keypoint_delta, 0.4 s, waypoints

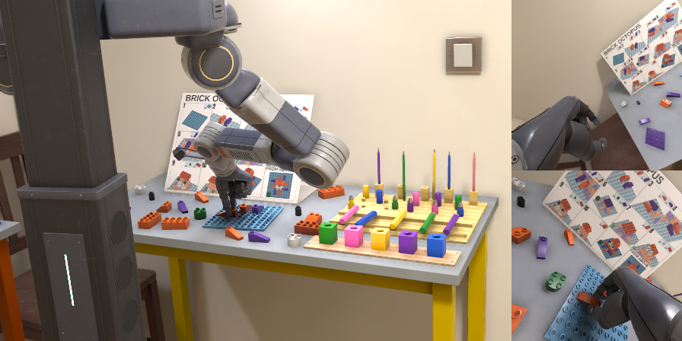R -103 574 1678, 0 100 0, 33 0 95, 3, tips 16 33 124, 16 57 125, 7 45 63, -10 43 56, -22 42 51. L -514 288 1798, 1 100 0, -43 0 -90, 14, tips 15 -26 124, 15 -68 126, 6 -44 74, -10 -40 66, -21 -39 60. Base. Camera 600, -2 27 96, 100 7 0

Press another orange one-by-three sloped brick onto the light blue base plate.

R500504500498500491503500506t500495500i499507500m500499501r500499500l500499502 L500499499498501497502501505t501500500i500500500m500500500r500500499l500500500 B500500500
